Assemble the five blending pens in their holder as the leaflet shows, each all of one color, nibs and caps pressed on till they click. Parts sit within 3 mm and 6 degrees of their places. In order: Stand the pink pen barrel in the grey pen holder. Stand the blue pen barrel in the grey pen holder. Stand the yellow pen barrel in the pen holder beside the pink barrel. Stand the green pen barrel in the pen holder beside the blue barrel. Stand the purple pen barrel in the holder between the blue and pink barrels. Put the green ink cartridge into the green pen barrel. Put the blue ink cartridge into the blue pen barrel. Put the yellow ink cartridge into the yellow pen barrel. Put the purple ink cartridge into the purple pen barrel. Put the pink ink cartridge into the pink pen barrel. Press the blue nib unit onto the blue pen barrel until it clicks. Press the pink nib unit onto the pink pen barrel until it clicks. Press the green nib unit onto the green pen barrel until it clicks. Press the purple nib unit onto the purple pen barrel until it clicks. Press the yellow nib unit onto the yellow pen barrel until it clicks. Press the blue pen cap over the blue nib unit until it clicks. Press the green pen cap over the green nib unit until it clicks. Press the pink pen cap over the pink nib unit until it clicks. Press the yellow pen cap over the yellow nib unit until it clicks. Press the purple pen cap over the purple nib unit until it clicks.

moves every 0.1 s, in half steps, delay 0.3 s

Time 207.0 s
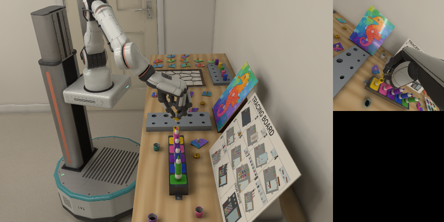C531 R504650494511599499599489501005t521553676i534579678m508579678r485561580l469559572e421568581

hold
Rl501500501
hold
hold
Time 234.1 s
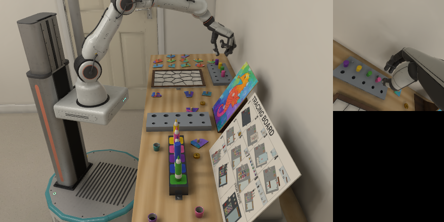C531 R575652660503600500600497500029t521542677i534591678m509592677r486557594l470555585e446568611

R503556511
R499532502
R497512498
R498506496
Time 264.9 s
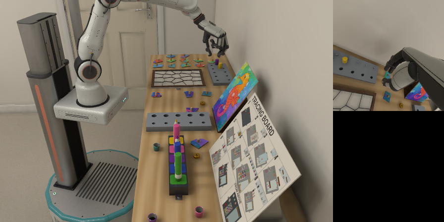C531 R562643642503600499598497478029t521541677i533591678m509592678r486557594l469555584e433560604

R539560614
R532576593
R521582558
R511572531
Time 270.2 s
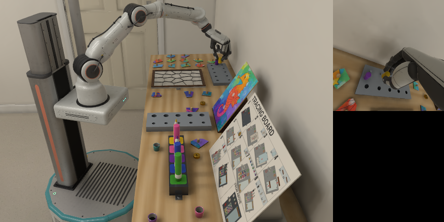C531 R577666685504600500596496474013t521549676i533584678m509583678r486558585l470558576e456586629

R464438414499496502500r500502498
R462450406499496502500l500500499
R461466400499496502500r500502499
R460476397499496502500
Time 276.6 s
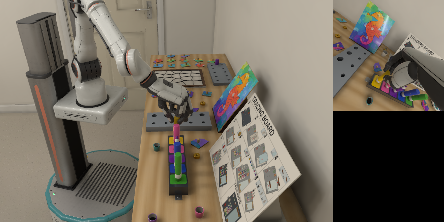C531 R503654492507600505600493500009t521553675i535583677m509583677r486561579l468559572e414556565

R501502503t500499500i500502500m501502500
Rt500499500i500502500m500502500
Rt500498500i500502500m500502500
Rt501492500i499507500m500507500r500497504l501498504
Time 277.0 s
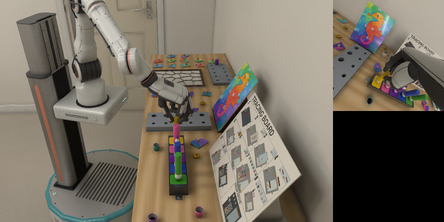C531 R504654493506600506600494500013t520550676i535585678m508585677r486561579l468559572e414556565

R499498502t501491500i499508500m500508500r500496505
R499484502t501494500i499504500m500504500r500498509l501497508
R500468504t500498501m500500501r500499506l500499505
R504458517i499498500l501499503
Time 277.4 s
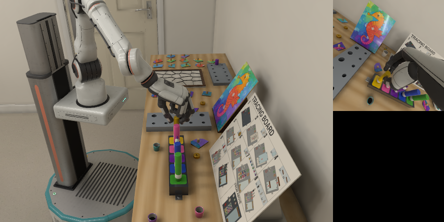C531 R503654493506600506600494500024t521545676i535590678m509590677r486559582l469558574e414556565

R512458538r500500503l501500502
R523466576500498500500r500500503l501500502
R535480609r500500503l501500502
R543490628500496500500r500500503l500500503
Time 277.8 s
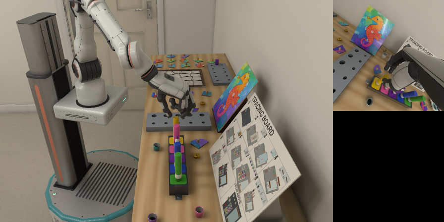C531 R504648495506600506600494500030t521541677i534592678m509592678r486557589l469556580e413555567

R545492636500494500500
R546494637500492500500
R545496639501490498500l501500501
R545498639501488498500
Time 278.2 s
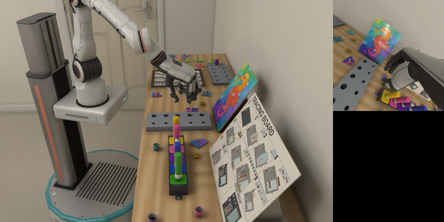C531 R512644519505600506600495502029t521541677i533591678m509592678r486557593l469556584e408552578

R545500639501488498500
R546500637501488498500
R545498639501488498500
R545498639501488498500
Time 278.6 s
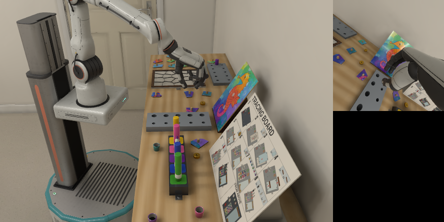C531 R521644545504600505600495508029t521541677i533591678m509592678r486558594l470556585e402551586

R546498637501486498500
R546498637501486498500
R546498637501486498500
R547500640501486498500
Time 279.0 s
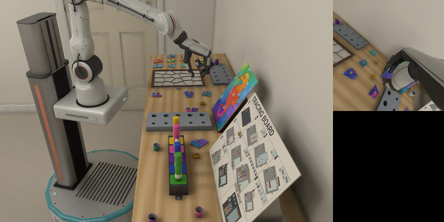C531 R532644578503600504598496518029t521541677i533591678m509592678r486558594l470556585e402551588

R546500637502486497500
R546498637502486497500
R545498636501486498500
R545498639501486498500
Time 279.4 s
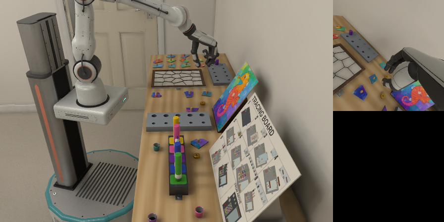C531 R543644608503600503596497528029t521541677i533591678m509592678r486558594l470556585e410552589

R546500637504488498500
R546500637504488498500
R546500637501488498500
R546504637502490497500
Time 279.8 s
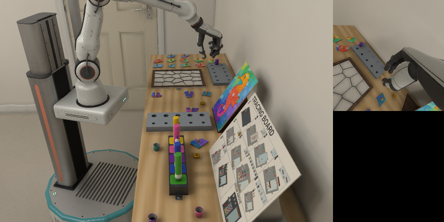C531 R553644638502600502592497538029t521541677i533591678m509592678r486558594l470556585e423555594

R546512635502490497500
R544524634502490497500
R543538628502492497500
R539560614
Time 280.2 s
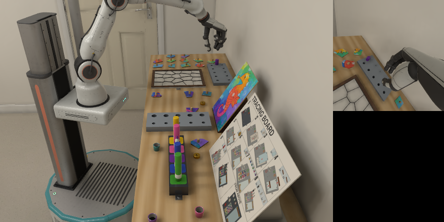C531 R563645668502600502589497545029t521541677i533591678m509592678r486558594l470556585e438562605

R533576594502498497500
R524580564
R514574535
R507552511504500498500
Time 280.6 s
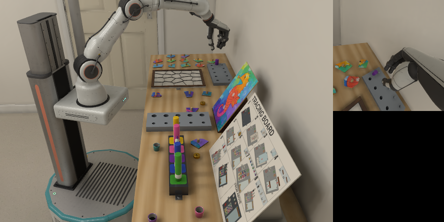C531 R572654694502600502587497550029t521541677i533591678m509592678r486558594l470556585e453577619

R502534501
R500516496
R499508497
hold
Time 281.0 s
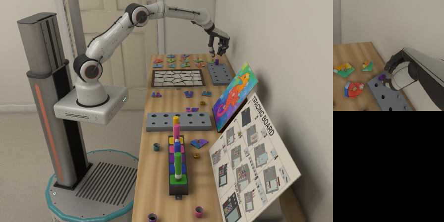C531 R574668702502600502586497550029t521541677i533591678m509592678r486558594l470556585e459587626

hold
hold
hold
hold
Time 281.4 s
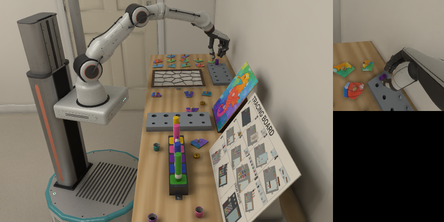C531 R574670701503600503586496550029t521541677i533591678m509592678r486558594l470556585e459587626

R498496496
R497496493
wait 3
R498510499
R497524498
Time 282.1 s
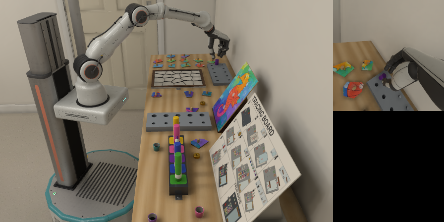C531 R574670701503600503586496550029t521541677i533591678m509592678r486558594l470556585e459587625

R497530498
R498526499
R498518499
R497510498
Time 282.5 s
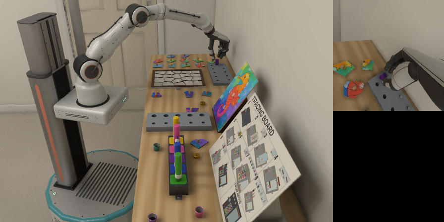C531 R574673701503600503586496550029t521541677i533591678m509592678r486558594l470556585e460587626

R497502498
R498500499
hold
hold
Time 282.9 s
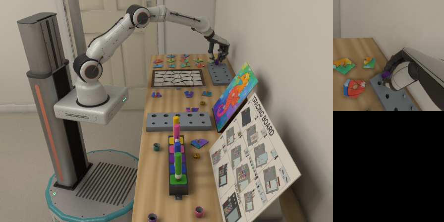C531 R574678701503600503586496550029t521541677i533591678m509592678r486558594l470556585e460588626

hold
Rt500503500i500498500m500497500
Rt500506500i500496500m500494500
Ri500496500
Rt500505500i500496500m500494500
R497498501t500505500i500496500m500494500
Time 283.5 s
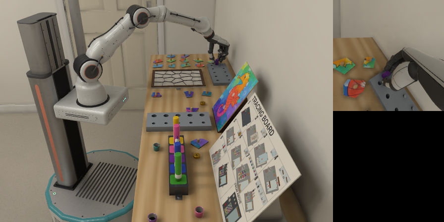C531 R574678701503600503586496550028t521542677i533591678m509591678r486558594l470556585e460588626

Rt500505500i500496500m500494500
Rt500500499i500495500m500500499
R497498498t500506498i500498499m500497498r500500499l500500499
Rt501513496i499497498m500494497r500500496l500500496
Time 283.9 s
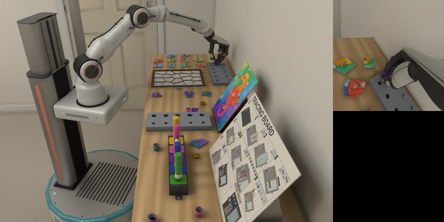C531 R574678701503600503586496550016t521547677i533586678m509584679r486558594l470556585e460589626

Rl501500496
R498494499i499496499r500500496l501501496
R498482499t501510497r500500496l501501496
R497464498r500500496
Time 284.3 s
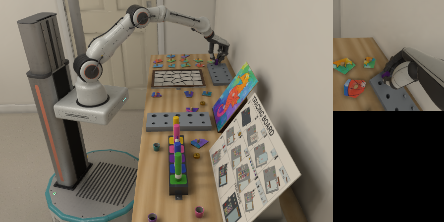C531 R574678701503600503586496550014t521548677i534585678m509583678r486558592l470556583e460588626

R495438492r500501496l501501497
R493416484r500501496l500501497
R490394468t501511497i499495498r500501496l500501497
R483386447500502500500t501512497i499494498m500493497r499501496l500501497
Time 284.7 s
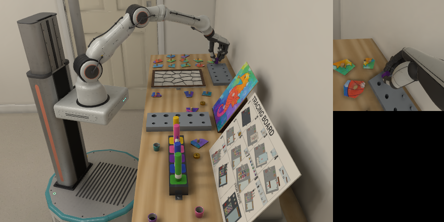C531 R574675701503600503587496550013t522549676i534585678m509583678r486557587l470557578e460587626

R475396423500504500500t501514496i499493498m500492497l500501497
R467416402499506502500t501515496r499502498l500501498
R465438386499506502500r500502498
R461454377499508502500
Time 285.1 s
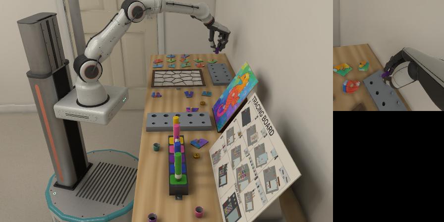C531 R573654694504600503587495549013t522549676i534585678m509583678r486558582l470558574e454579620

R461472374498508503500
R460484371498508503500
R459494369498508503500
R458498370496508502500
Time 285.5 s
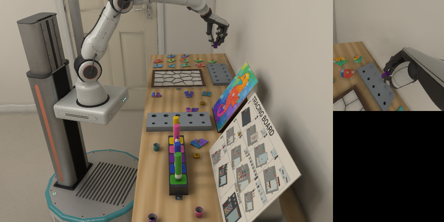C531 R566640671505600504589494545013t522550677i534585678m509583678r486560580l469559572e441565608

R458500370496510502500
R458500368499510502500
R459500369499510502500
R461500367496510502500
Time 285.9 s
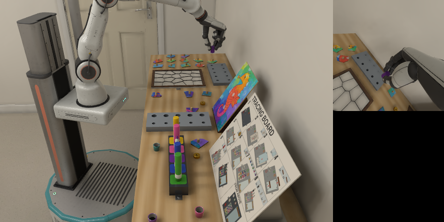C531 R557637644504600503592495539013t522550677i534585678m509583678r486560580l469559572e428557597

R461500367496512502500
R459500369498512503500
R458502368498510503500
R459502369499510502500
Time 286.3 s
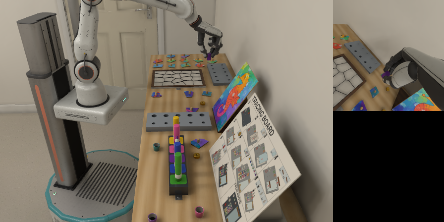C531 R549637616505600503594494532013t522550677i534585678m509583678r486560580l469559572e415553590

R459502369497512501500
R459500369496512502500
R459500369498510503500
R461502367498510503500
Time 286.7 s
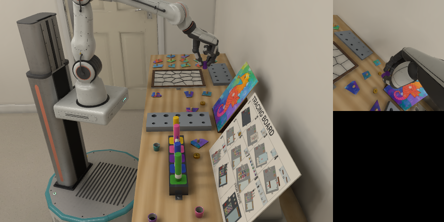C531 R541637592504600503597495526013t522550677i534585678m509583678r486560580l469559572e407552587

R459502369496510502500
R459502369497510501500
R459500369499510502500
R459502369498510503500
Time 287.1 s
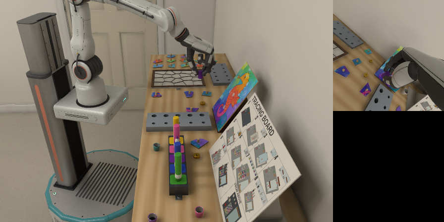C531 R533637564505600503598495518013t522550677i534585678m509583678r486560580l469559572e404551586

R459502366496510502500
R459502369497510501500
R459502369499508502500
R460502371499508502500
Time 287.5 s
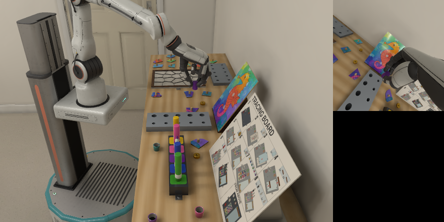C531 R523637533505600502599495510013t522550677i534585678m509583678r486560580l469559572e407552582

R459504369499508502500
R460504371
R460508376497504501500
R461512381
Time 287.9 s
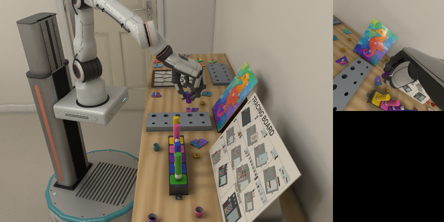C531 R515638505505600502600495503013t522550677i534585678m509583678r486560580l469559572e412554573

R468516400
R476520421
R485518453
R492516476
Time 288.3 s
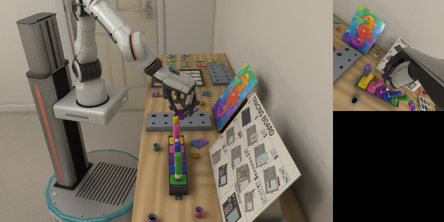C531 R507639478505600502600495501013t522550677i534585678m509583678r486560580l469559572e417559558

R497510493
R498504499t502514495m499492496r499501499
hold
hold
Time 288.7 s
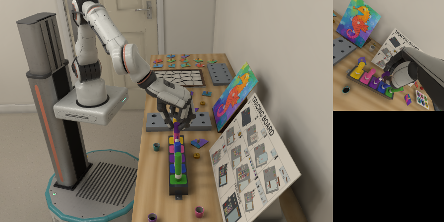C531 R503643466505600502600495501013t522550677i534585678m509583678r486560580l469559572e419563549

Rt501509498i499495499m500495498
Ri499495498
hold
Rt501511497
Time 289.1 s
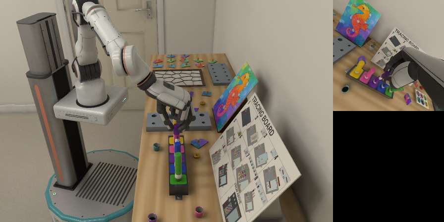C531 R503644465505600501600495500012t522550676i534585678m509582678r485561579l469559572e419563549

hold
hold
R498500503
R499500506
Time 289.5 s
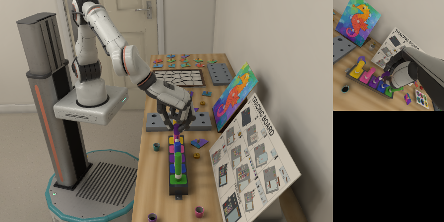C531 R503644465505600501600495500013t522549677i534584677m509582678r485561579l469559572e419563549

hold
hold
hold
R502508501496500502500t501514496i499494498m499494497r500500501
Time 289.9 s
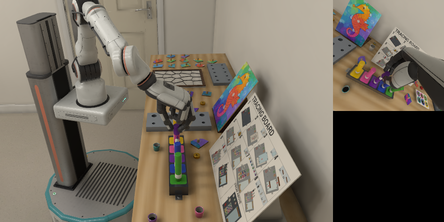C531 R503645466505600501600495500013t522549677i534585677m509582678r485561579l469559572e419563549

R502518501493500503500t502523492i498489497m499489495l501500501
R501526503494500501500t503531488i497486495m499485493
R499526502t503531488i497485495
R499526502r500501499
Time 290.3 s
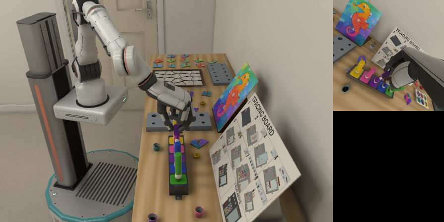C531 R503645465504600500600496500013t522549677i534585677m509582678r485561579l469559572e419563550

R499524502i497484494l500500499
R498522503
R499520502
R497520501t503532487i497484494m499484493
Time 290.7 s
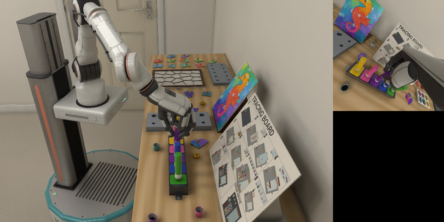C531 R503652465503600498600497501011t522551676i534584678m508582678r486561580l469559573e420563549

R496526502t503537485i497482493m499482492
R494532501t504540482i496480492m499480490
R494536501t505543480m500479489
R496536502i496480492
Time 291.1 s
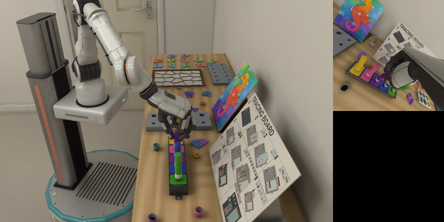C531 R503654465504600497600496500010t522551676i534584677m508581677r486561580l468559572e420564549

hold
hold
R500518504t503532487i497484495m498484493
R500502504t501511497i499494499m499494498
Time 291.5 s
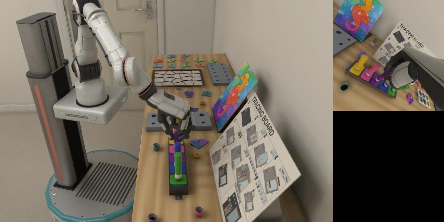C531 R503654465505600497600495500010t523552676i534585677m510582677r486561580l468559572e420564549

R501500503t500499500i500501500m501500500
Rt500499500m501501500
Rt500499499i500502499m501502499
Rt500499500i499502500m500502500
Rt499494500i499506500m500507500r500499502l500499502
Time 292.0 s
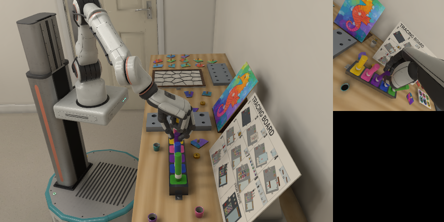C531 R503654465504600497600496500012t523550676i534585678m509582678r486561580l468559572e420564549

R501498503t499487500i499513500m500515500r500500505
R501488503t499483500i500517500m499519500r500497508l501497507
R499472502t499484500i500515500m499516500r500499504l501499504
R494452501i500507500r500496506l501498507
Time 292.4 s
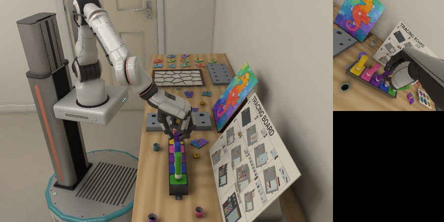C531 R503654465503600498600497500019t523547676i534589678m510586678r486561580l468559573e420564549

R487438501i500501500m500503500r500497505l501499506
R463436503
R438444501r500500503
R419462501r500501502l501500501
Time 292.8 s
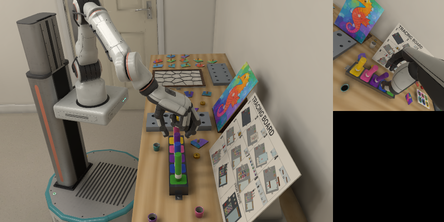C531 R503649465503600498600497501057t521528676i533607678m509606677r486558587l469556579e420563550

R412476502r500501502
R419488501
R433496501
R452500501
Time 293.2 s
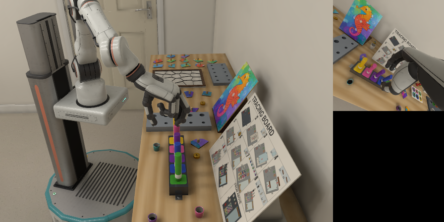C531 R492638465504600497600496501058t521527676i533606678m509606677r486556593l470555584e414559555

R470500503
R486500503
hold
hold
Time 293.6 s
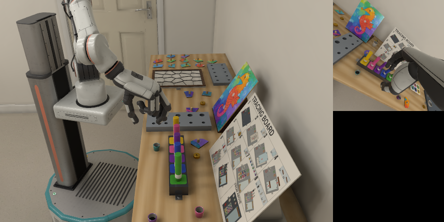C531 R478636465504600497600496500058t521527676i533606678m509606677r486557594l470555584e409557558

hold
hold
hold
hold
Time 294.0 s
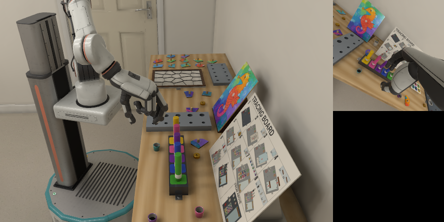C531 R476636466504600498600496501058t521527676i533606678m509606677r486557594l470555584e408557559

hold
hold
hold
hold
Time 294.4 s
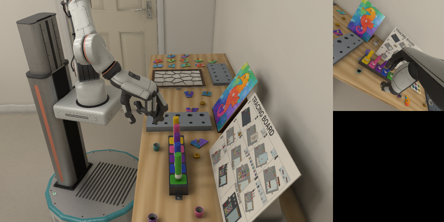C531 R476636466503600498600497501058t521527676i533606678m509606677r486557594l470555584e408557558

hold
hold
hold
hold
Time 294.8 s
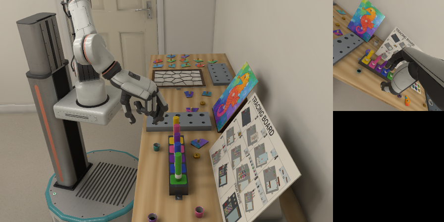C531 R476636466503600498600497501058t521527676i533606678m509606677r486557594l470555584e408557558

done
